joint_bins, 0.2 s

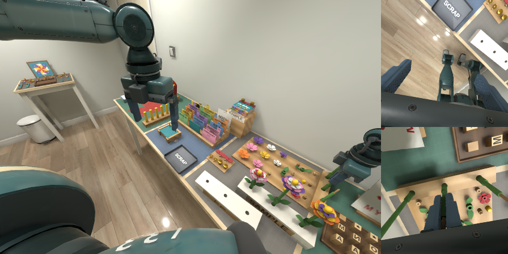R joints 86 54 -99 74 -89 78 -41, 529 -393 100, 0 0 -100, -87 49 0, 7. L joints -29 130 51 119 127 -85 54, 353 222 341, 0 0 -100, 0 -100 0, 110. Torso joints 430. Base. Camera 110 29 550, 74 27 -62, 34 -94 0

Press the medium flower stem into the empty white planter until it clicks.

130 129 129 129 128 131 128 0 128 128 128 128 128 128 128 255 128 128 128 128
